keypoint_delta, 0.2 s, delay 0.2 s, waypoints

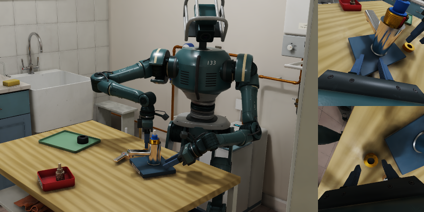R -43 698 1808, -1 100 0, 6 0 -100, 61. L 48 716 1619, -83 54 15, 18 0 98, 40. Base. Camera 753, 1 28 96, 100 -2 0

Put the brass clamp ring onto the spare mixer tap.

R500526499502499500498499500 L501517500505506501504506501 B500500500
